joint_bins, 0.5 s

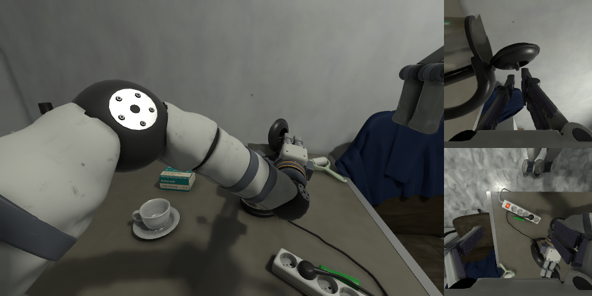R joints 169 31 65 76 -42 -113 43, 356 -196 1151, 0 0 -100, 0 100 0, 120. L joints 137 -9 43 82 -162 -67 36, 641 -64 1024, 99 -13 10, -12 -16 98, 13. Torso joints 402. Camera 138 20 1203, 90 20 -38, 22 -98 0

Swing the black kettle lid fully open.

129 128 128 127 128 127 128 255 158 134 147 184 146 93 125 27 127
